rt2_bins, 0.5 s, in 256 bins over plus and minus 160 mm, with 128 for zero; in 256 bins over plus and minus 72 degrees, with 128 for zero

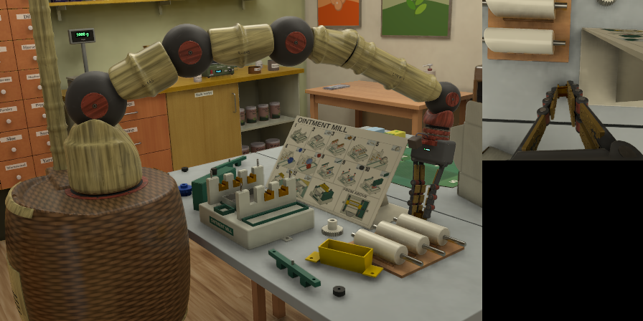R 747 -254 743, -24 -4 -97, -18 98 1, 20. Base. Camera -219 -1152 1254, 44 85 -28, 88 -47 -6

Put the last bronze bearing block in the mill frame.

0 88 87 174 128 128 127 238 128 128 128
